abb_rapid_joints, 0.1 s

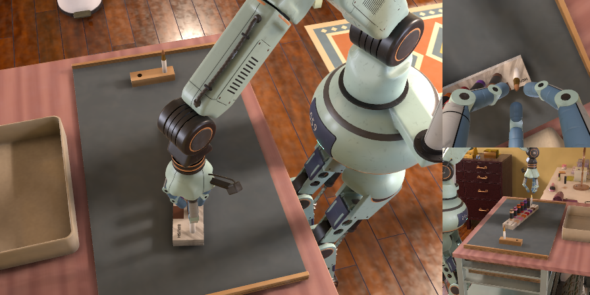R joints -25 33 93 -2 51 2, 488 224 141, 0 0 -100, 92 40 0, 23, tips 0 -19 147, 17 10 147, -17 10 147. Torso joints 317. Base. Camera 596 783 1073, -18 -58 -79, -96 27 2
MoveAbsJ [-24.6,32.7,92.8,-2.0,50.6,2.2], vmax, fine, tool0;
g_MoveTo 23.0;
Set_thumb [0.0,-19.5,146.5];
Set_index [16.9,10.0,146.8];
Set_middle [-16.9,9.7,146.5];
Set_torso [317.2];
Set_base [0.0,0.0,0.0];

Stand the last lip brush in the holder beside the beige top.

MoveAbsJ [-21.5,28.8,94.9,-1.7,52.6,-1.0], vmax, fine, tool0;
g_MoveTo 23.6;
Set_thumb [0.0,-20.2,146.5];
Set_index [17.6,10.4,146.9];
Set_middle [-17.4,9.4,146.6];
